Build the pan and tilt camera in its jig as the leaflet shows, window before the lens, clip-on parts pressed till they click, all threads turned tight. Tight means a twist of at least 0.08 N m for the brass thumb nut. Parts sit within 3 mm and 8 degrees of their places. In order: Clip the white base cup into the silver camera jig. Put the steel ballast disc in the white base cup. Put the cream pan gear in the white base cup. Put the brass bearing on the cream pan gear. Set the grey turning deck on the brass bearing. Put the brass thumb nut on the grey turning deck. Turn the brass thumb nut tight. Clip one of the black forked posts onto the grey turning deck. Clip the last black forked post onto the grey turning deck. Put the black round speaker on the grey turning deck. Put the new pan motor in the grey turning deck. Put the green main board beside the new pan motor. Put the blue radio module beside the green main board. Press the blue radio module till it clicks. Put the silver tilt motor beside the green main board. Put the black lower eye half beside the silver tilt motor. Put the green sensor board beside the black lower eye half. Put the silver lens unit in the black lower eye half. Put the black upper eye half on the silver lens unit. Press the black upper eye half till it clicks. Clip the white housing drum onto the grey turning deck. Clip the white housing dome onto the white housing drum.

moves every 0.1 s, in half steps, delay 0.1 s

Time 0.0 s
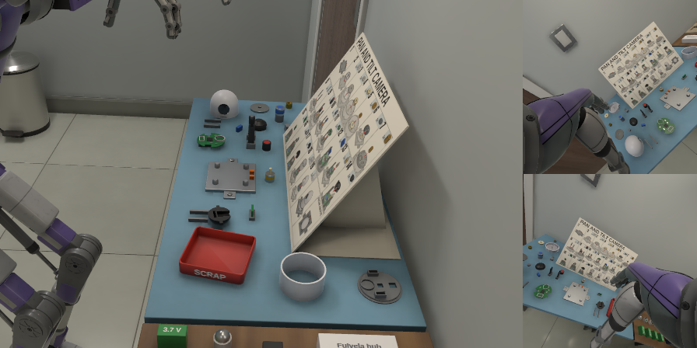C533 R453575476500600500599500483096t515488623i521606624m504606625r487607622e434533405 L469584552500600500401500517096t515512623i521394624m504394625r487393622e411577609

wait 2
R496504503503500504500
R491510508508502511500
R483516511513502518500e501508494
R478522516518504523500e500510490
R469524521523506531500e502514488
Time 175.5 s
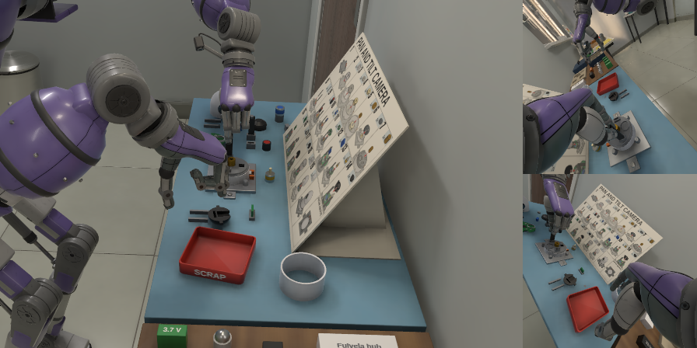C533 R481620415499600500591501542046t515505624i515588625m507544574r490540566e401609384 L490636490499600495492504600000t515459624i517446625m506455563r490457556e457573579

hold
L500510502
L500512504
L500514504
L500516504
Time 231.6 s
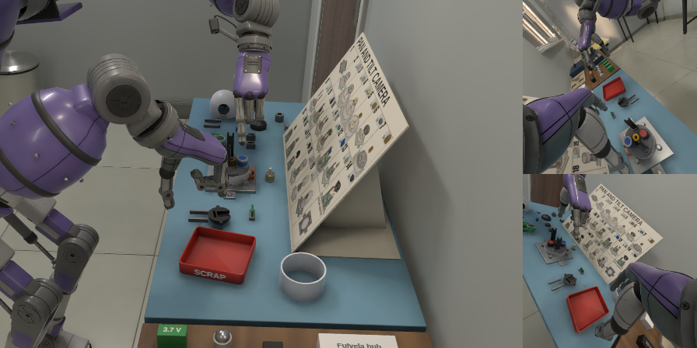C533 R482620415499600500591501542046t515505624i515588625m507544574r490540566e401609384 L497625483501600501500499600072t515512623i515394624m507457575r490460566e461564568

L500500502t500497501i500503501
L496502512500498500500t500489502i500512502
L490502524500496500500t500485501i500517498
L484502544500492500500t500488499i499514495
L478504562500490500500t500491495i500511488
L472508578498488502500t500491489i501512485e460498578
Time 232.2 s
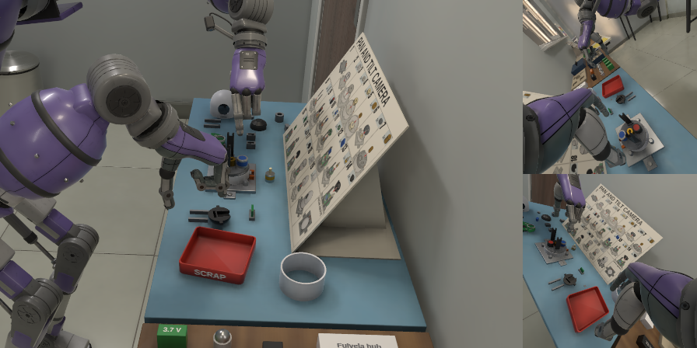C533 R482620415499600500591501542046t515505624i515588625m507544574r490540566e401609384 L495625490501600501496499600046t515496624i515413621m507457575r490460566e459563573

L468512588498486502500t501489484i502511489e452498582
L470530584500488502500t501491487i501509495
L472552574500490502500t501489493i500502499
L476570564500490500500t500496499i500501499
L480574558500490500500t500498499i501505499m500500499r500500499
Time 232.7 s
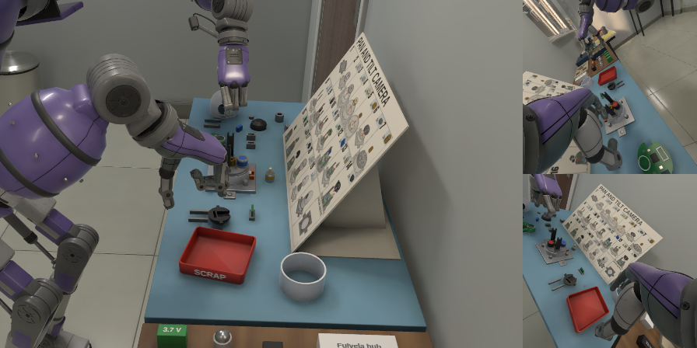C533 R482620415499600500591501542046t515505624i515588625m507544574r490540566e401609384 L487634510500600500485500599023t516480607i516427608m507457575r490460566e447565592

L484566546500492500500t500501499i500502500m499500500r499500500e476522528
L486560538500494502500t500498499i500500501r500500501
L492546520i500501500m500500499r500500499
L496534510t500499500i500501500m501500500r501500500
L500522502t500499500
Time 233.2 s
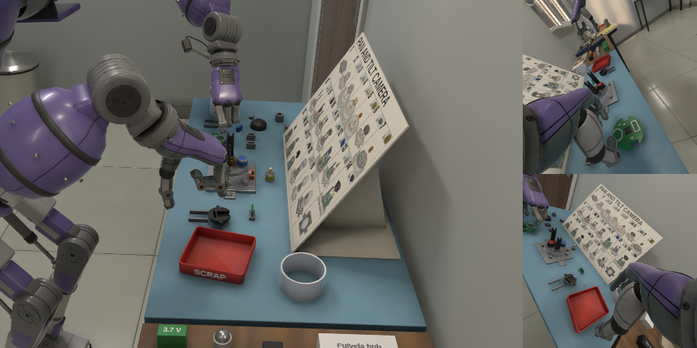C533 R482620416499600500591501542046t515505624i515588625m507544574r490540566e401609384 L484649520499600500480500598020t516478606i517430607m506457574r490460565e442573599

L500514500i500499500m500500501r500500501
L500508500t501499500
hold
hold
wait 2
L500510500
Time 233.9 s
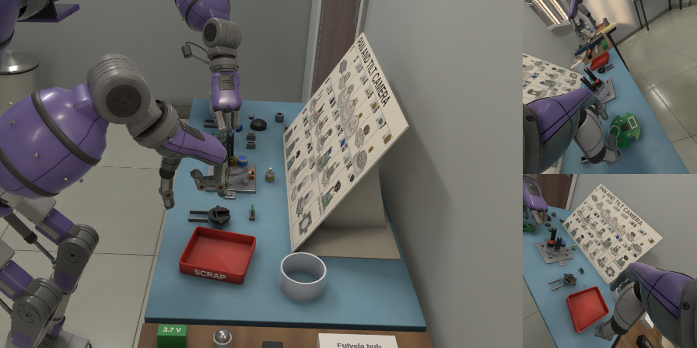C533 R482620415499600500591501542046t515505624i515588625m507544574r490540566e401609384 L484651520499600500480500598019t517477606i517429608m506457575r490460566e442574599

L500520500
L500522500500500498500
L500516498
L500512498
L500510500
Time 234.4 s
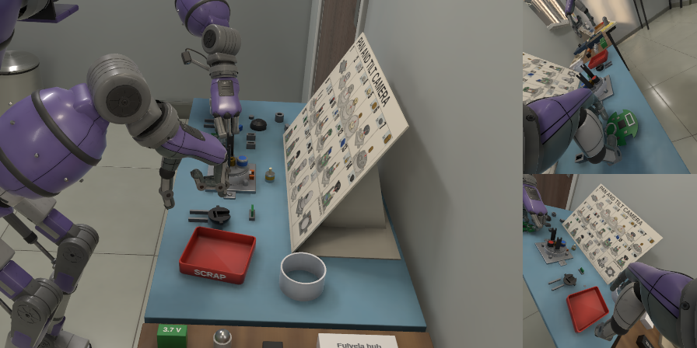C533 R482620415499600500591501542046t515505624i515588625m507544574r490540566e401609384 L484656520500600500480500598019t517477606i517429608m506457575r490460566e443575598

hold
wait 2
Lt500495500i500505500
hold
Li501505500
Lt500498500i500505500
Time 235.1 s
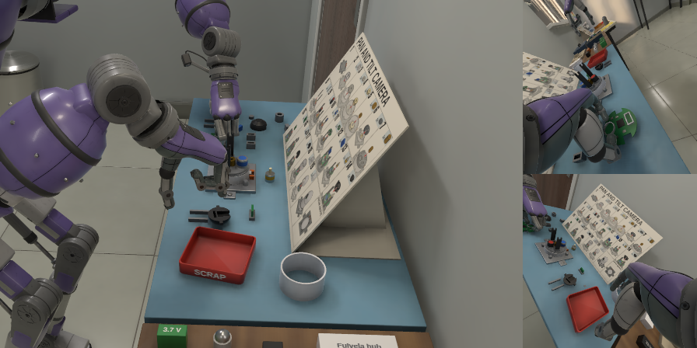C533 R482620415499600500591501542046t515505624i515588625m507544574r490540566e401609384 L484656520500600500480500598013t517473606i517434608m506457575r490460566e443576598

Li500505500
Lt500498500i500505500
Lt500497500i500503500
Lt501497498i501503498m500500499r500500499
Lt501493496i502507495m500500497r500500497
